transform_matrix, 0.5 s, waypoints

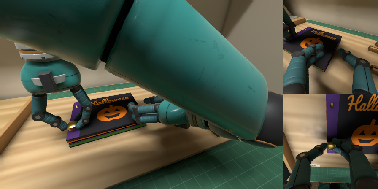R 438 64 52, -2 0 -100, 12 -99 0, 13, tips 0 -17 145, 12 11 146, -12 15 146. L 450 -114 55, 83 43 -37, 45 -89 -1, 38, tips 0 28 146, 12 -27 147, -12 -26 147. Base. Head -19 30. Camera 193 -29 245, 82 -28 -50, -32 -95 0
right matrix: 0.993 0.117 -0.015 0.438 0.117 -0.993 0.002 0.064 -0.015 -0.004 -1.000 0.052; gripper: 0.013; thumb: 0.000 -0.017 0.145; index: 0.012 0.011 0.146; middle: -0.012 0.015 0.146
left matrix: 0.332 0.454 0.827 0.450 0.155 -0.891 0.426 -0.114 0.931 -0.013 -0.366 0.055; gripper: 0.038; thumb: 0.000 0.028 0.146; index: 0.012 -0.027 0.147; middle: -0.012 -0.026 0.147
base: 0.000 0.000 0.000
head: -0.324 0.525

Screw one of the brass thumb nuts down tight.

right matrix: 0.550 -0.835 -0.008 0.438 -0.835 -0.550 -0.001 0.064 -0.003 0.007 -1.000 0.053; gripper: 0.000; thumb: 0.000 0.008 0.132; index: 0.012 -0.007 0.137; middle: -0.012 -0.007 0.136
left matrix: 0.337 0.452 0.826 0.450 0.163 -0.892 0.421 -0.114 0.927 -0.007 -0.374 0.051; gripper: 0.039; middle: -0.012 -0.027 0.147
